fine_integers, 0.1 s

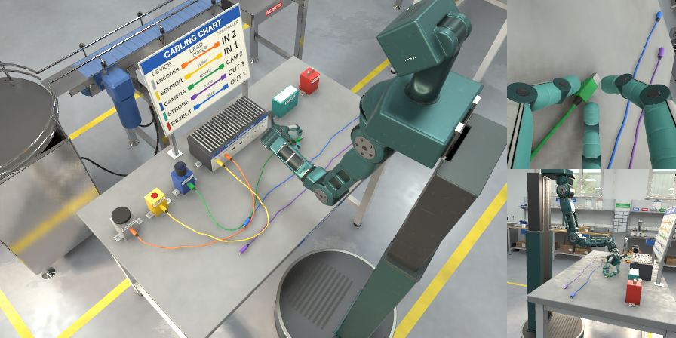R 434 -240 24, -25 -76 -60, -92 -2 40, 27, tips 0 -23 152, 18 10 153, -20 11 152. Base. Camera -76 696 1311, 35 -46 -82, -80 -61 0
43401,-23986,2423,17443,-14198,3995,2714,0,-2259,15221,1772,1023,15275,-1953,1128,15245,0,0,0

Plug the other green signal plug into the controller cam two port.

43339,-24163,2056,17449,-14182,4003,1925,0,-1864,15221,1281,728,15273,-1556,929,15244,16,0,5
